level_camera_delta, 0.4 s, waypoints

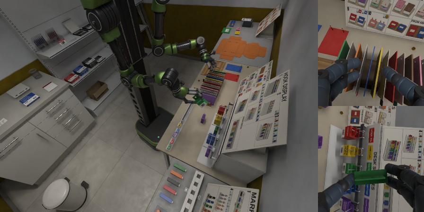R 154 660 572, 85 52 -9, 51 -85 -10, 44, tips 0 -31 145, 12 30 146, -12 30 147. L 370 782 1016, 60 77 -24, -37 0 -93, 36, tips 0 27 145, 12 -26 147, -12 -26 147. Base. Camera 996, -9 77 63, 99 12 0

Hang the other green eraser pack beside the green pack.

R541509476529543496486t500516496i500487497m500487497 L500500500500500500501t500500500i500500500m500500500 B500500500
